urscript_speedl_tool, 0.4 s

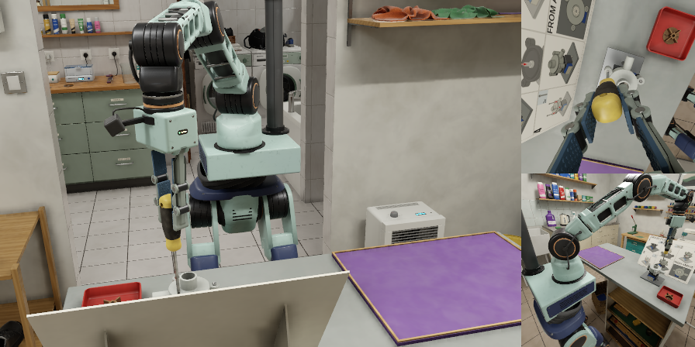R -157 357 804, 0 100 0, -69 -1 73, 31. Base. Camera 636, -1 34 94, 100 2 0

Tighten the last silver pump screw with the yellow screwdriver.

speedl(in_tool([0.002, 0.002, -0.001, 0.01, 0.01, -1.94]), a=5)
rq_move(255)
set_base([0.000, 0.000, 0.000])
